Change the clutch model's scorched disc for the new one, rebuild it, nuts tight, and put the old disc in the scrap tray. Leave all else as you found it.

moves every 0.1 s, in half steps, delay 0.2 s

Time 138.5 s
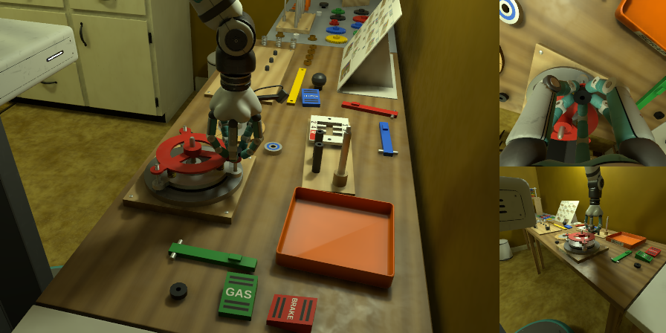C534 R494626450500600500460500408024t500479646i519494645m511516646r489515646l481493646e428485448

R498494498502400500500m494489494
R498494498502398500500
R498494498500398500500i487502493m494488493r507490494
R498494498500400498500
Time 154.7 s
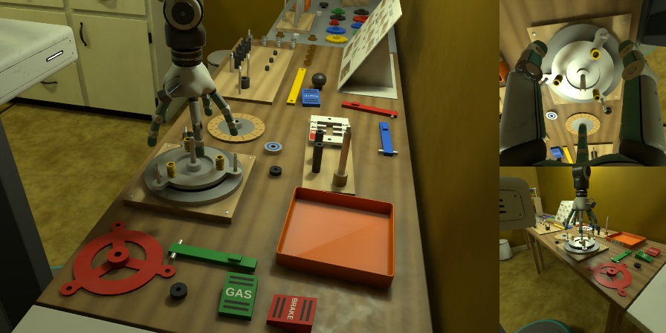C534 R471616455500600500472500596158t500410647i588472646m553573647r447573647l412471646e410471450

Ri513496491l483495488
Ri512496490l487496489
Ri510497492l496499496
Rl493498494
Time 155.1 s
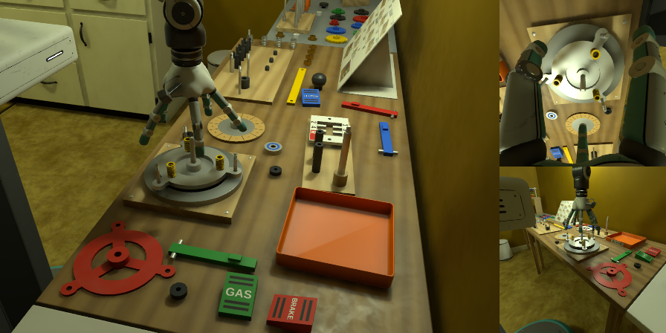C534 R471616455500600500472500596158t500410647i606465634m553573647r447573647l392465634e410471451

hold
R496506498
R496522500l497499497
R498542500
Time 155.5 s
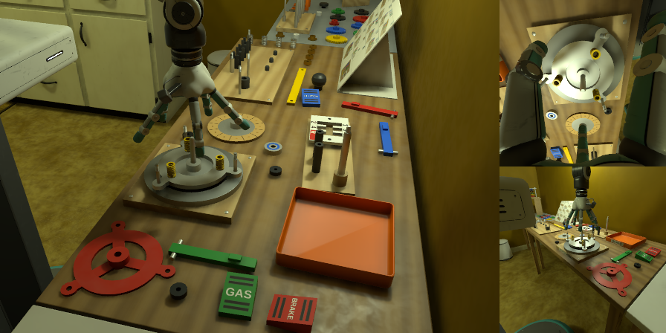C534 R470617455500600500472500596158t500410647i613463629m553573647r447573647l388464630e411471451

R500556500
R498564498l499499499
R498564498
R498556498
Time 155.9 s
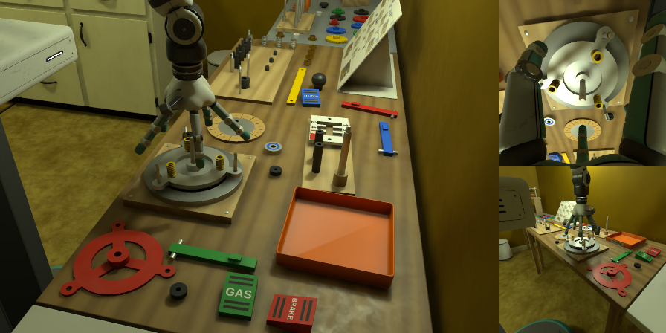C534 R471627456500600500472500596158t500410647i613463629m553573647r447573647l388464630e420477451

R498540498
R496522498
R496508500
hold
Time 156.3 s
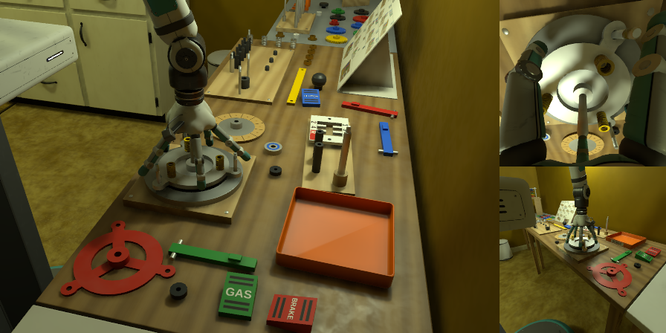C534 R471638455500600500472500596158t500410647i613463629m553573647r447573647l387463629e427483452

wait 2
Rt500503500m498497500r502497500
Rt500507500m496494500r504495500
Rt500509500m495493500r505493500
R498498498t500499500m501501499r500501500
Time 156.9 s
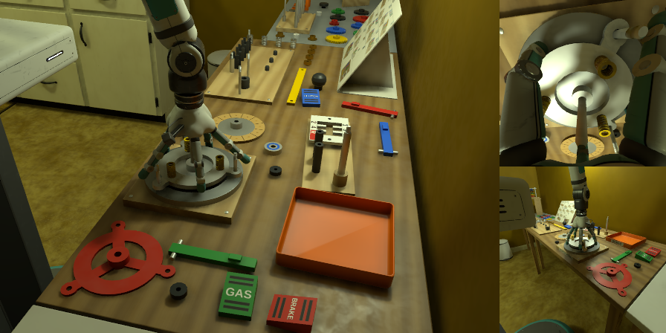C534 R470639456500600500472500596155t500414647i613463629m550569647r449569647l387463629e427484452

Rt500505502i499500501m498497502r503496502l501501501
Rt500513504i496501504m494491504r507490504l504502504
Rt500519504i493502506m490486504r510485504l507502506
Ri493502506r510486504
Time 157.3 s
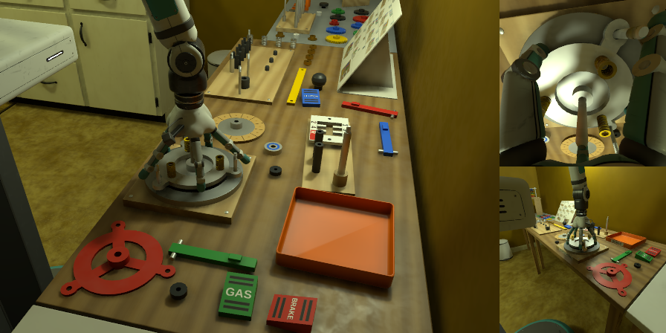C534 R470639456500600500472500596154t500415647i612464630m550569647r450569647l388464630e427484452

R498488498t500519503i494502505m490486503r511486503l506502505
R498470498i494502505m490487503l506502505
R498446498i494502505l506502505
R498420500
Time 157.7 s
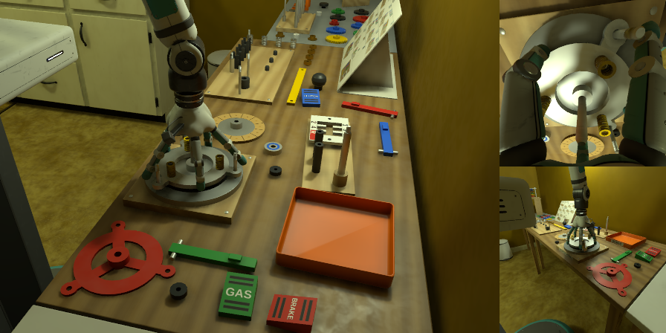C534 R470636456500600500472500596153t500416647i604466637m549568648r450568647l396466637e425482452

R498406498
R498406498
R491416484
R482428461
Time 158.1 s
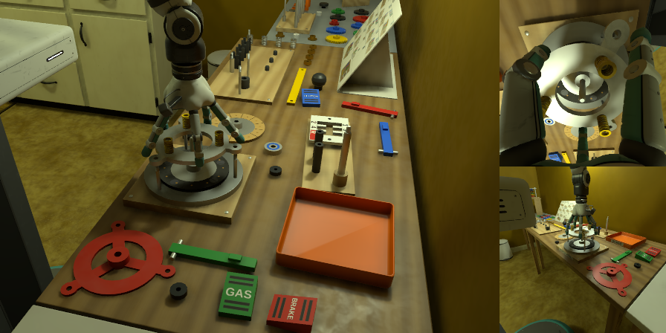C534 R470618455501600500472500596153t500416647i600468640m549568647r450569647l400467640e412472451

R470446435
R460466418500502502500
R455482406
R455492402500502500500
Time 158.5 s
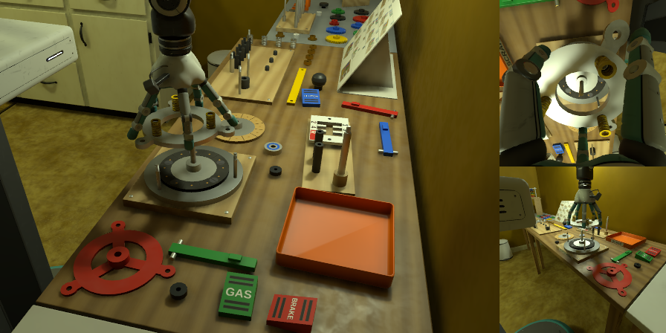C534 R463606440500600500472500596153t500416647i600468640m549568647r450569647l400467640e399465445

R453496400t500517503m489486504r510485504
R453496400
R453498400498502500500
R451502401
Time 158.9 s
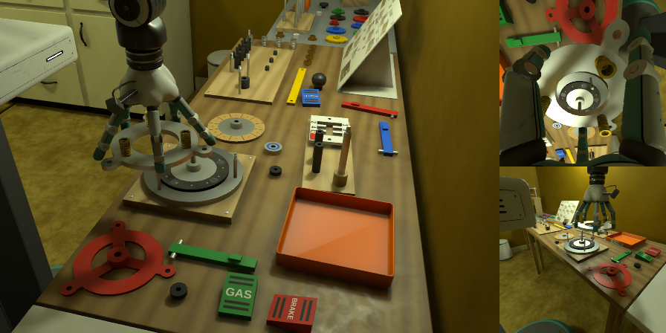C534 R455606421500600501473499596153t500416647i600468640m549568648r450568647l400467640e394463438

R455512404
R457530410498502500500
R466554426
R477576453
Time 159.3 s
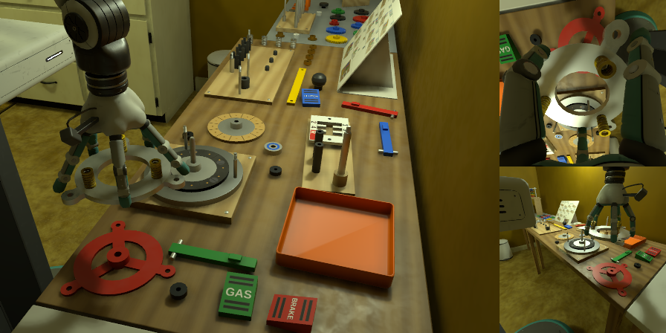C534 R444612398500600501475499597153t500416647i600468640m549568648r450568647l400467640e393465430

R489590477
R496594492
R498582500
R498562502
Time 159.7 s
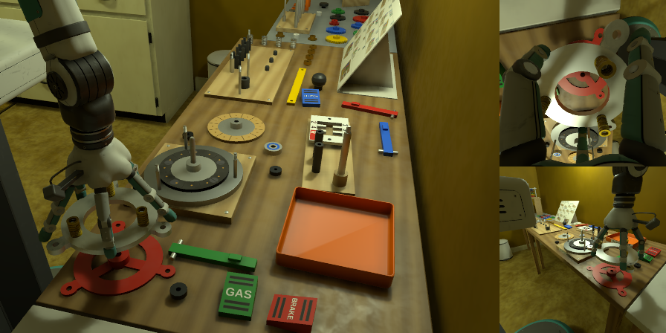C534 R442632393500600501475499597153t500416647i600468640m549568648r450568647l400467640e406474418

R498536502
Rm490487503r512486504
hold
hold
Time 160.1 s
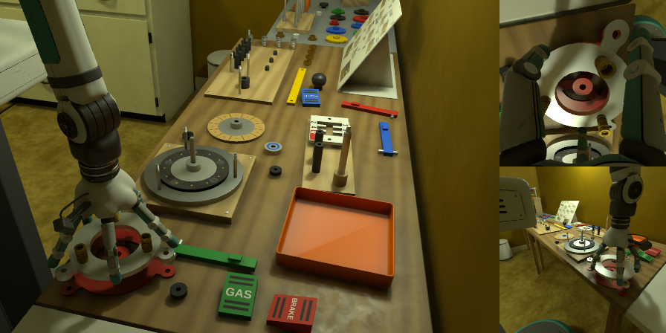C534 R442639394500600500475500597153t500416647i600468640m549568648r450568647l400467640e413481413

R498496500
hold
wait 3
R498508502
R498522502
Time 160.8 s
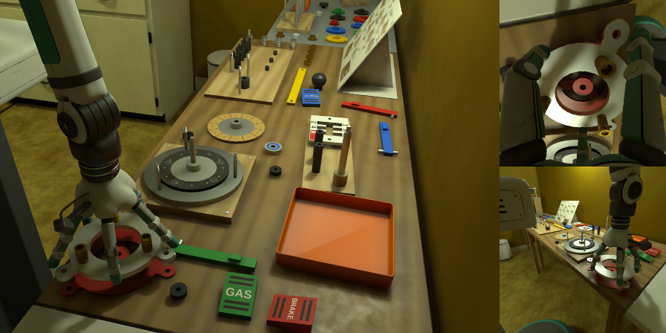C534 R442639394500600500475500597153t500416647i600468640m549568648r450568647l400467640e413480413

R498528500
R498526500
R498520500
R498514500
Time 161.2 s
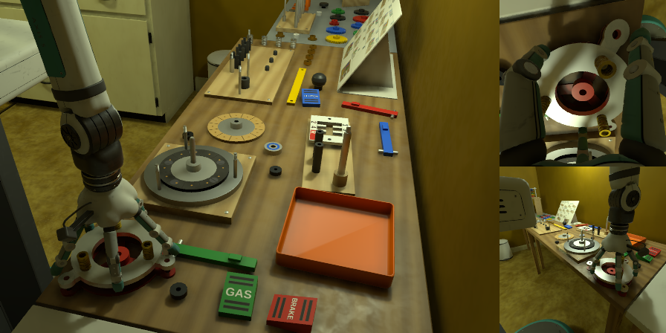C534 R442645394500600500475500597153t500416647i600468640m549568648r450568647l400467640e417485411

hold
hold
hold
hold
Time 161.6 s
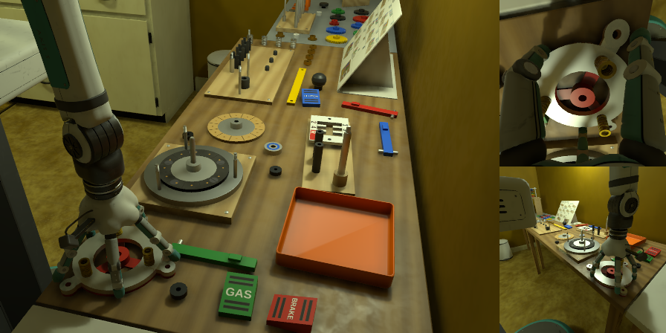C534 R442648394500600500475500597153t500416647i600468640m549568647r450568647l400467640e419487410

R498498500t500509502m494494502r506493502
Rt500499500m500500501r500500501
R500496500m500501500r500501500
hold
Rt500500501m500501500r499500500
R498494500t500499500r499501500
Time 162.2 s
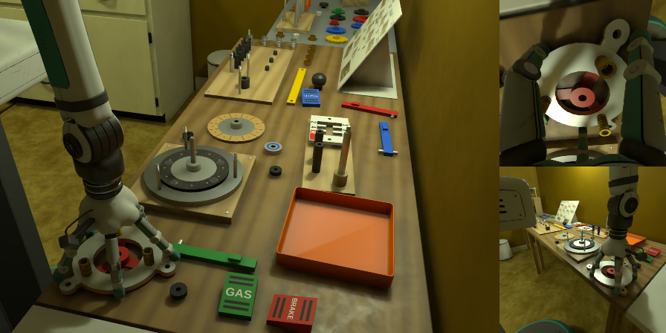C534 R442647394500600500475500597157t500414647i600468640m550570647r450570647l400467640e419487410

R498482500t500498500m501501500r498502500
R496468500r499501500
R496446500t500498500i505498496m501501500r500501500l495498496
R498426500i507498495m501501500r500501500l494498495
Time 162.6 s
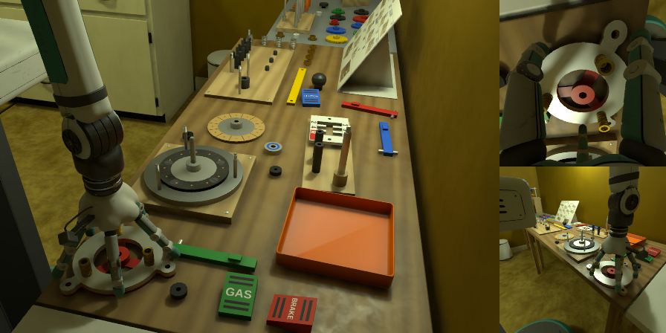C534 R442644394500600500475500597158t500412647i600468640m551571647r448572647l400467640e416484411

R500416504i510497492l493498495
R505416512l492498493
R514424533i506498495l493498494
R525436555m501500500l495498495
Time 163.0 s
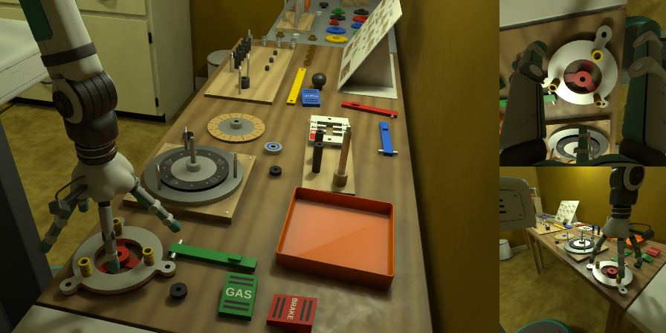C534 R442626395501600500475500597158t500411647i609465633m552572647r448573647l393465634e405472420

R532458572500498500500i503499497
R537476584
R541488588502498500500l499500499
R541494588
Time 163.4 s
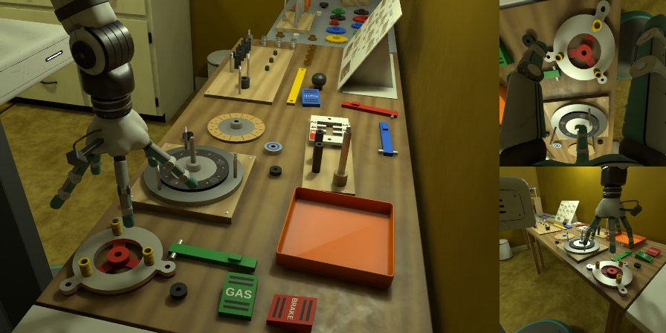C534 R450616413500600499474501597158t500411647i611464631m553572647r448573647l388463629e400467432

R541498590502498500500
R541500590
R541500590
R541500590502498500500
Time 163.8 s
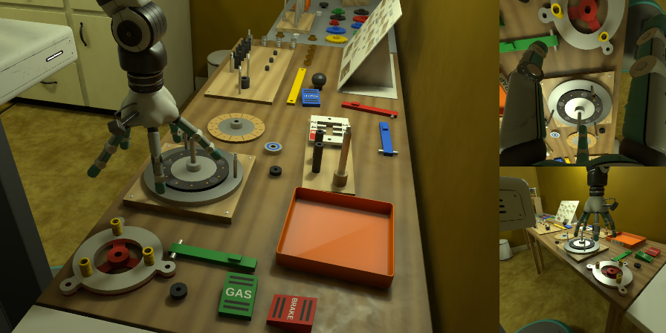C534 R459616430500600499473501596158t500411647i611464631m553572647r448573647l388464629e404468440

R539500588
R536498580
R527498563
R518498541502498498500
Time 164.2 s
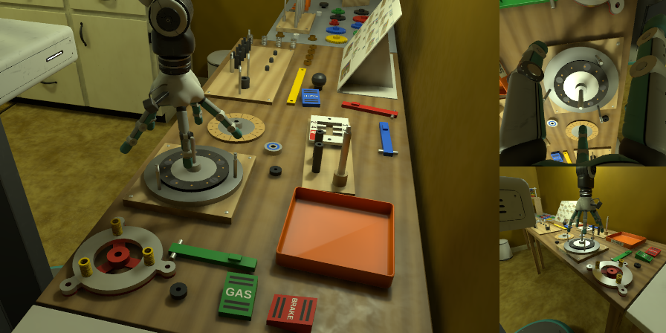C534 R468616450499600499472500596158t500411647i611464631m553572647r448573647l387464629e409470448

R509498520
hold
hold
hold
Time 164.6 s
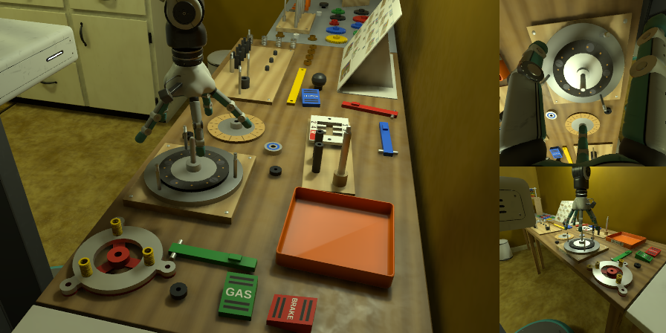C534 R471616456500600500471500596158t500411647i611464631m553572647r448573647l387464629e411471451

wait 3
R496498498
hold
hold
R498498498
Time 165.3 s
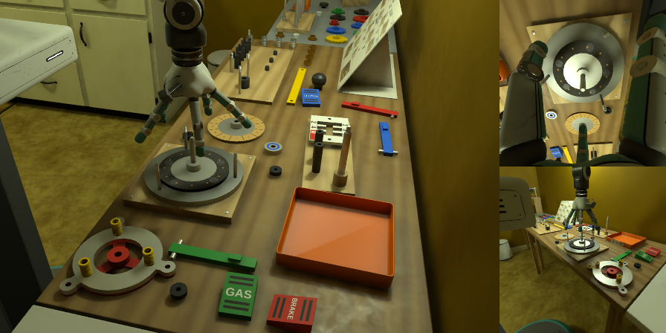C534 R471616456500600500471500596158t500411647i611464631m553572647r448573647l387464629e410471451

hold
Rt500499499i501500499l501500501
Ri495502505l507502507
Ri485505511l517505513
Ri478507513l523508515
Ri480506511l521507512
Rl510503504
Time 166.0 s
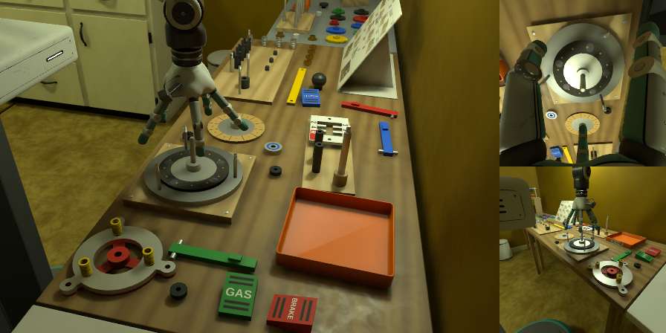C534 R471616456500600500471500596158t500410646i597469641m553572647r448573647l404469643e410471451

Rl502501499
hold
hold
R498504498t500504500i497501500m498498500r502497500l501500498
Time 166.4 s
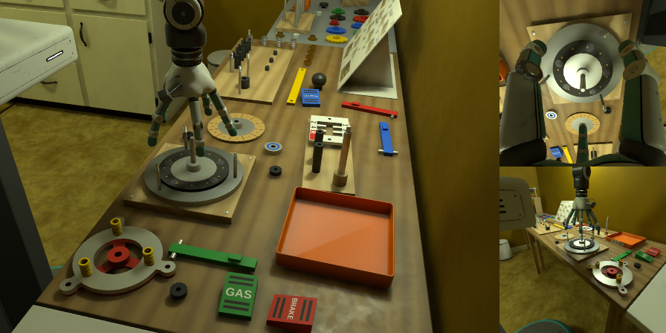C534 R471616456500600500471500596158t500410646i586472647m553572647r448573647l416473648e410471451

R498510498t500507501i493502500m496495500r504494500l505501500
R498514498t500510501i491503500m494493500r505492500l508502500
R498514498t500510500i491503500m494492500r505492500l509503500
R498514498t500509499i491503499m494492499r506492499l510503499
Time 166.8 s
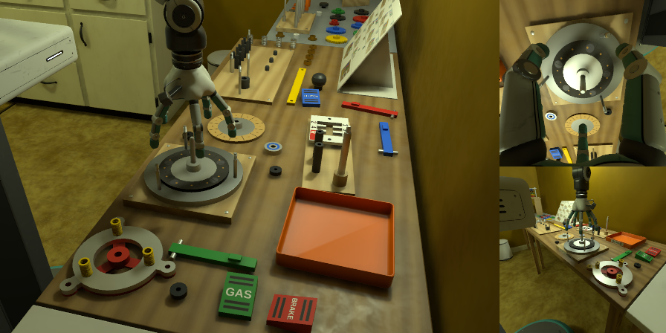C534 R471618456500600500471500596150t500417647i578474647m549567647r452567647l421474647e412472451

R498512500t500506499i491503499m494492499r506492499l510503499
R496512500t500505500i491503500m494492500r506492500l510503500
R496514498t500506500i490503500m494492500r506492500l510503500
R498514498t500507500i489504500m494491500r506491500l510504500
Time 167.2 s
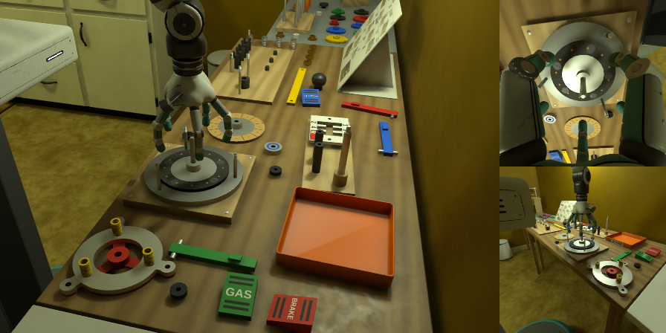C534 R471621456500600500471500596126t500427647i567478647m541557647r459556646l434478646e415474451

R498512498t500508500i489504500m494491500r507491500l511504500
R498512498t500508500i489504500m493491500r507491500l511504500
R498514498t500508500i489503500m493491500r507491500l511503500
R498514498t500508500i489503500m493491500r507490500l511503500
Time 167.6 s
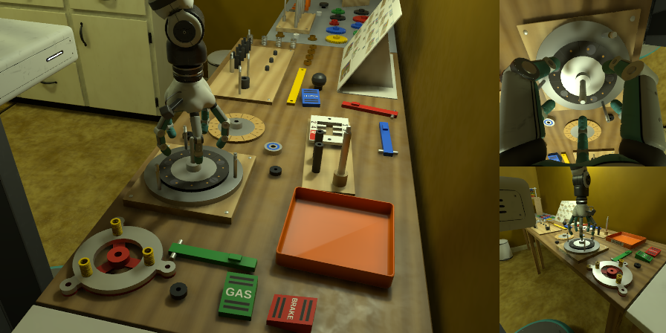C534 R471625456500600500471500596102t500437647i554483647m534546647r467546647l447483647e417475451

R498512500t500508500i489503500m493491500r507490500l511503500
R498512500t500509500i489504500m493491500r507490500l511504500
R498514498t500510500i489504500m493490500r507491500l511504500
R498514498t500511500i489504500m493490500r507491500l511504500
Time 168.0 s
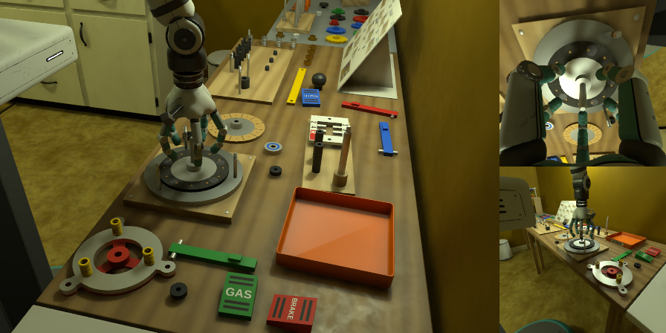C534 R471628456500600500471500596076t500447647i540487647m525535647r475534647l460487647e420477451

R498512498t500511500i495502500m497495500r503496500l505502500
R498512498t500511500i495502500m497495500r503496500l505502500
R498512498t500511500
R498514500t500502500i496501499m497497499r502497499l504501499
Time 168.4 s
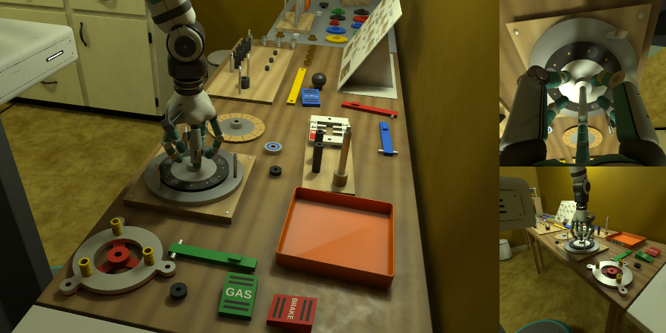C534 R471632455500600500471500596052t500463647i531490647m519526647r481526647l469490647e422479451

R498514500t500506498i489503496m493491496r507490496l511503496
R498514498t500503500i499500500m499500500r500499500l501500500
R496512498t500503499i497501499m498498499r501498499l502501499
R496512498t500508497i491503496m495492496r505493496l508503496
